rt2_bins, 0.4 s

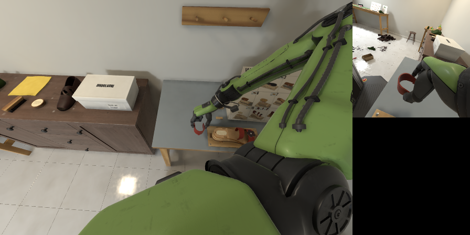R 330 -239 96, -29 17 -94, 44 90 2, 30, tips 15 15 125, 15 77 126, 6 43 69, -10 41 61. Base. Head -22 58. Camera 114 -26 625, 49 -20 -85, -38 -93 0

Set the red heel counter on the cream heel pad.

0 130 129 164 130 129 129 215 128 128 128 128 128 128 128 128 128 128 128 128 128 128 128 128 128
